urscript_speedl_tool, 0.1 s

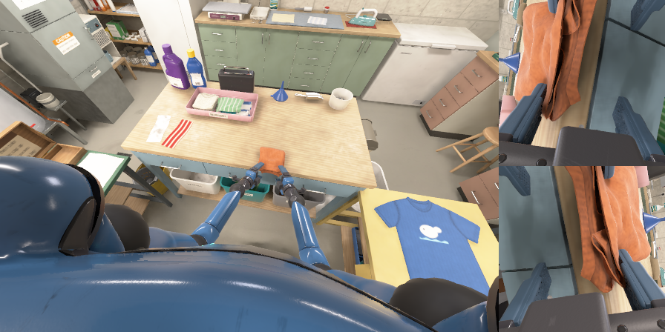R 172 826 461, -20 40 89, 9 -90 43, 80. L 63 826 482, 54 40 74, -9 90 -43, 81. Base. Camera 803, 0 85 53, 100 0 0

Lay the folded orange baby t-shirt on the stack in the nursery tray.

speedl(in_tool([0.002, -0.002, -0.008, 0.00, 0.00, 0.00]), a=5) # right
rq_move(45) # right
speedl(in_tool([0.005, 0.005, -0.006, -0.03, 0.00, -0.01]), a=5) # left
rq_move(44) # left
set_base([0.000, 0.000, 0.00])
